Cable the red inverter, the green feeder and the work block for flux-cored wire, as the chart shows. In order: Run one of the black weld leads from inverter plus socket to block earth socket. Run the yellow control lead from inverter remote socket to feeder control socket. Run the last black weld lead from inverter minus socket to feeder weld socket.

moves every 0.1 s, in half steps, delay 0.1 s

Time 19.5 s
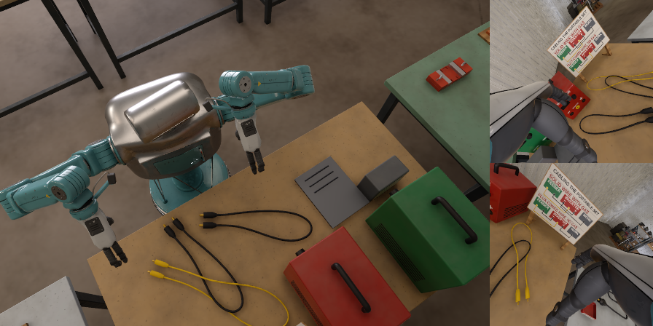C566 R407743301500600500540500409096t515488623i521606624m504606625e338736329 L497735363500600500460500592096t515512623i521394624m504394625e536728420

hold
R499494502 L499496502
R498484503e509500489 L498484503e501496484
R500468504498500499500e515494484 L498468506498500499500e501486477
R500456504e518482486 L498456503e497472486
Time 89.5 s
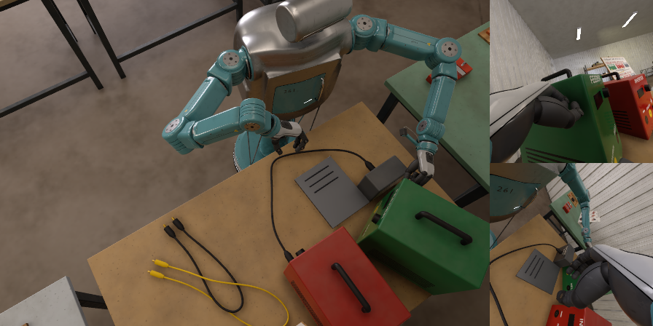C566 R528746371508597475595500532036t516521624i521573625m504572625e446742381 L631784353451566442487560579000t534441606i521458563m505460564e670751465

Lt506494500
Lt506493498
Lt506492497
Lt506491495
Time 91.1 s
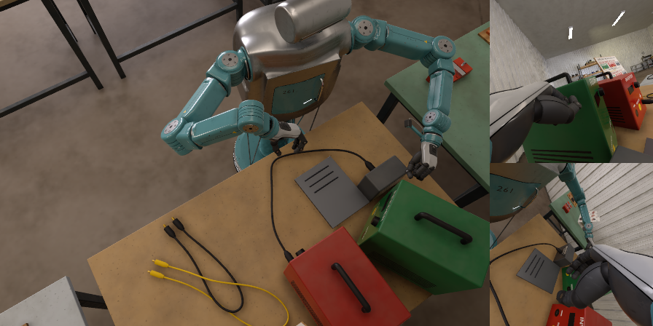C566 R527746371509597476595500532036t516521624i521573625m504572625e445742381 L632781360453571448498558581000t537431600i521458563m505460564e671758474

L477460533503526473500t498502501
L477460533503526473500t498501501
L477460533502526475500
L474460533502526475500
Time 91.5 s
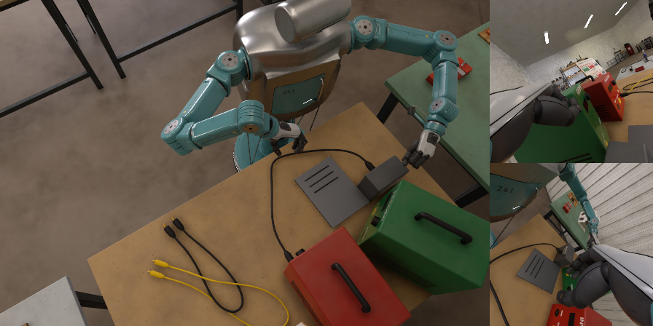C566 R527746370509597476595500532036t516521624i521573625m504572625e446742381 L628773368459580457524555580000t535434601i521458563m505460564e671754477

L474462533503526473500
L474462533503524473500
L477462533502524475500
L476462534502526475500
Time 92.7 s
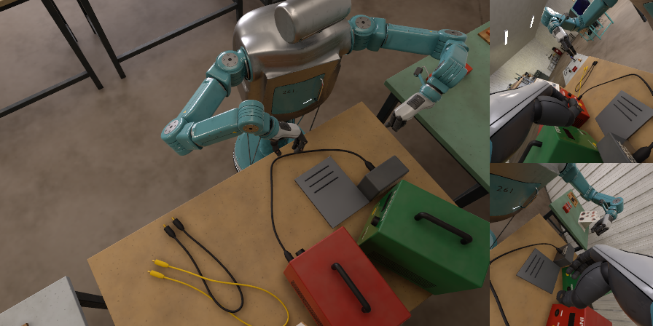C566 R527746370509597476595500532036t516521624i521573625m504572625e446742381 L614750390493596474584520550000t535435602i521458563m505460564e670740467

L474464533502524475500
L480470528501520479500
L486478519501514484500
L493490512501508491500
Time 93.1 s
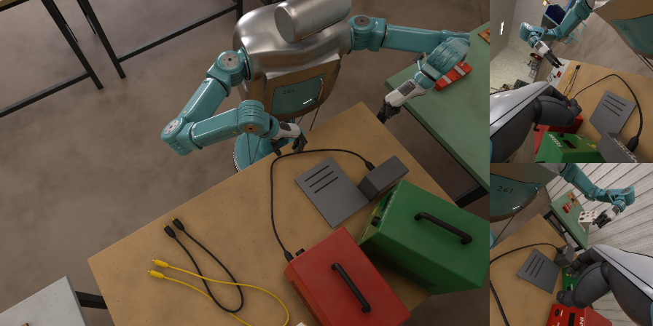C566 R527746370509597476595500532036t516521624i521573625m504572625e446742381 L609742397506597475594504535000t535435602i521458563m505460564e668734461

hold
L500500500
hold
hold
Lt500502502i500503505m500500501
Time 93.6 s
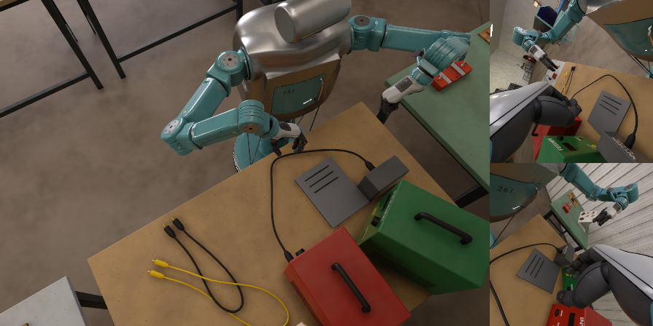C566 R527746371509597476595500532036t516521624i521573625m504572625e446742381 L608741398509596475595500532000t535435602i521458563m505460564e667732459

Lt499515512i500505528m500501514
Lt492541523i501485554m500487543
Lt486560521i503446556m499453557
Lt484556510i502437535m499442544
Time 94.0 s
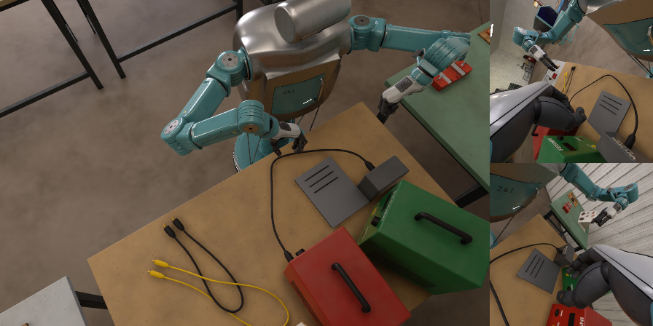C566 R527746371509597476595500532036t516521624i521573625m504572625e446742381 L608741398509597475595500532000t532460620i521457606m505457594e667732459

Lt487541498i500453507m499452518
Lt492521496m500475502
Li499490497m500486499
hold
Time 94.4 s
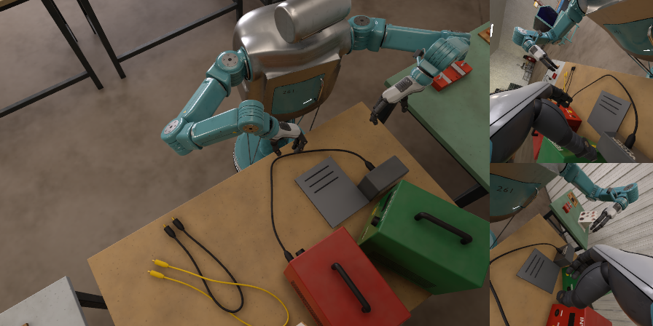C566 R527746371509597476595500532036t516521624i521573625m504572625e446742381 L608741398509597475595500532096t516510624i522399625m504400626e667732459

hold
Li500499500
hold
hold
hold
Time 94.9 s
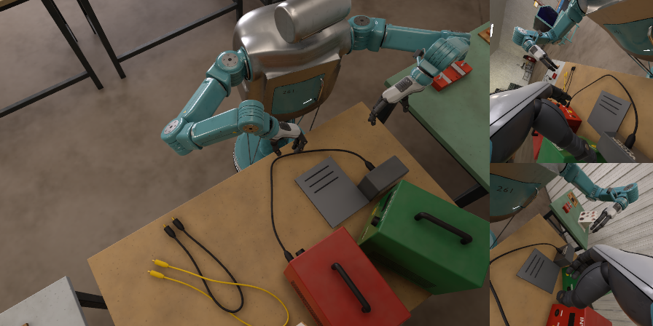C566 R527746371509597476595500532036t516521624i521573625m504572625e446742381 L608741398509597475595500532096t515512623i521393624m504394625e667732459

B501498498
B504491492
B509481484
B513472476
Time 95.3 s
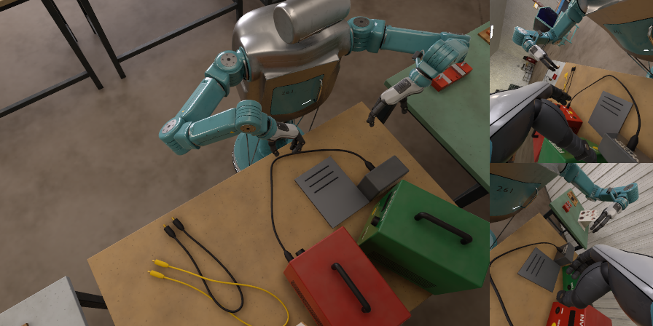C566 R524746369508597475595500531036t516521624i521573625m504572625e443742380 L605741396508596475595500530096t515512623i521394624m504394625e666732457

B517464469
B520456463
B522450458
B524445454
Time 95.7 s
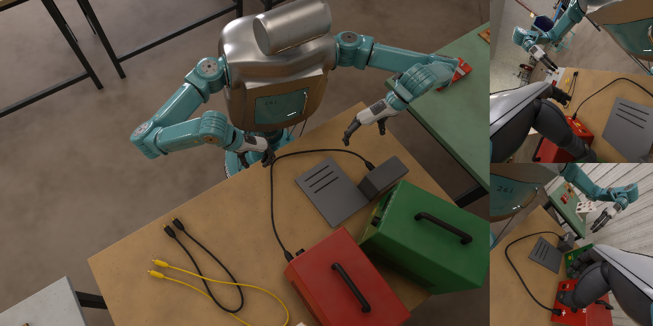C566 R499746358505597475598500521036t516521624i521573625m504572625e422742378 L582741376505597474598500521096t515512623i521394624m504394625e651733434

B525442451
B526439449
B526438448
B526439448
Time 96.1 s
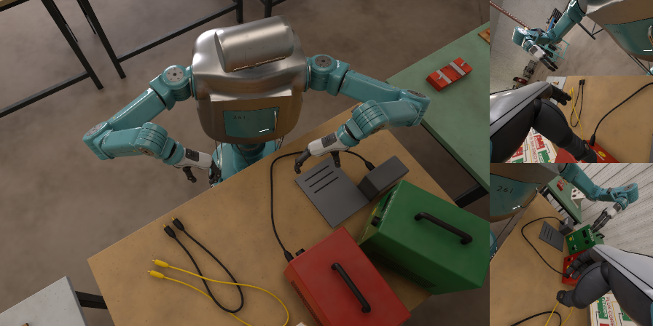C566 R458746346502597474600500506036t516521624i521573625m504572625e387742378 L543741352502597474600500506096t515512623i521394624m504394625e621733399

B525441450
B524445453
B522450457
B520456462
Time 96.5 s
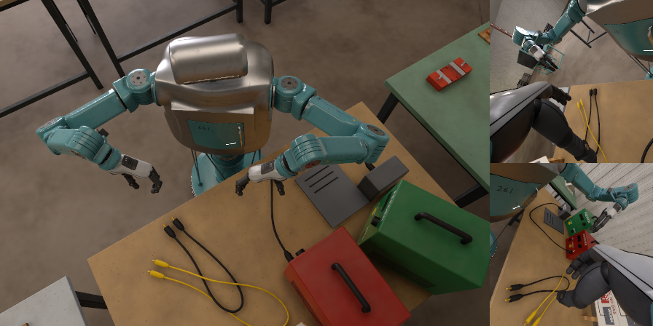C566 R417746342498597474600500491036t516521624i521573625m504572625e350742383 L502741334498597474600500491096t515512623i521394624m504394625e585732369

B517463469
B513471476
B509480483
B505489490
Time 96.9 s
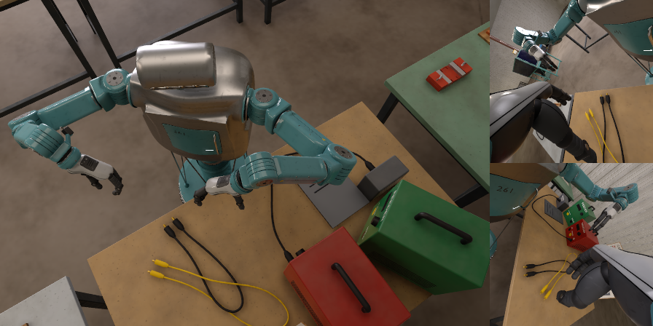C566 R392746341496597474598499482036t516521624i521573625m504572625e327742390 L476741326496597474598499482096t515512623i521394624m504394625e560732352

hold
hold
hold
hold
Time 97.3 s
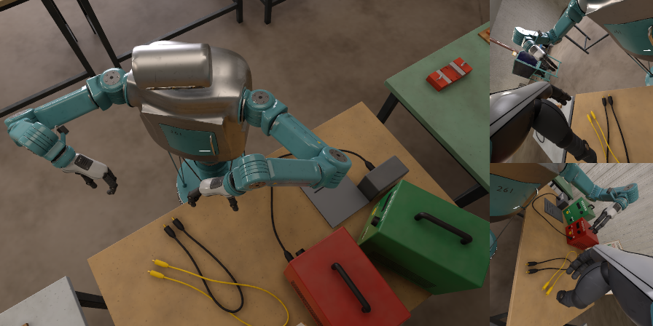C566 R390746342495597474598500481036t516521624i521573625m504572625e324742391 L474741326495597474598500481096t515512623i521394624m504394625e555732349

hold
R504512493500508500500t500504500i500496500m500496500 L509510501500508500500t500491501i500505501m500506500
R511524486500516500500t500508499i500494499m500498500 L523522501498516499500t500485501i500510501m500512500
R516538479497526501500t499501500i500498500 L535536501496526500500t500485501i500512501m500513501
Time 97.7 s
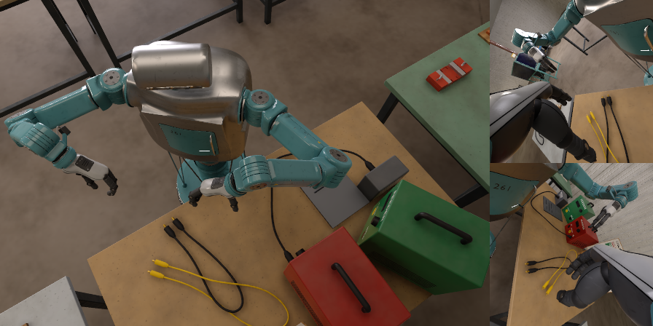C566 R390748341494597475597500477032t516523624i521571625m504571625e324742391 L475743326494596474597500477095t515507624i521398625m504397625e556733350

R517546473497532501500t500505499i500496499m500498499 L541544502496532500500t500487500i500512500m500513500
R519550470497536501500t501515496i499490497m500494498 L544546502497534498500t500487500i500512500m500512500
R519552470497536501500t500502500i500498500m500499500 L544546502497534498500t500486500i500511500m500512500
R521552471497536501500t501509498i500495499m500497500 L544548502497536498500t500487500i500512500m500512500
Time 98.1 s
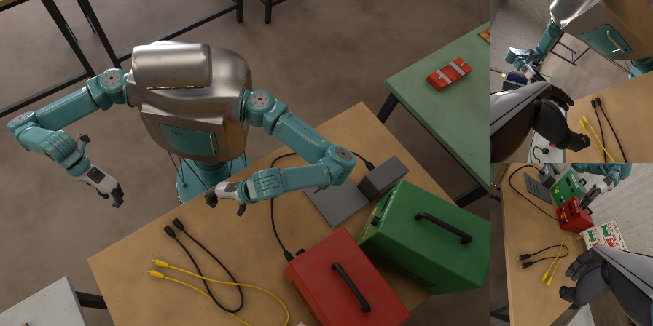C566 R394757335488596475589500455016t516534622i521562623m504567624e324745390 L483751326489596473590498456061t515489624i521414625m504414625e561739354

R521552471497536501500t499491502i501506502m500502501 L546548503495536497500t500489500i500512500m500512500
R519552470497536501500i500505501m500501501 L546546503494534498500t500492500i500512500m500512500
R519550470496534502500 L544546502496534500500t500499500i500502500m500501500
R519550470498534503500t500496501 L545548500497534498500t501487497i500509498m500505499
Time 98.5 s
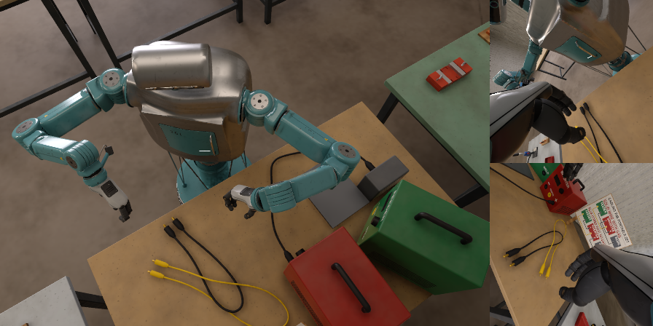C566 R397769329481596478575500433025t515528624i521567625m504568625e328748385 L492761327483595473576495435034t515477624i521428626m504429625e566744359

R519552470499536502500 L545548500497536498500t500498500i500504500m500503500
R519552470497536501500 L544548502495536497500t501491498i500508499m500505499
R519552470497536501500 L544546502495534497500t500504501i500499501m500501500
R519552470497536501500 L544546502497534498500
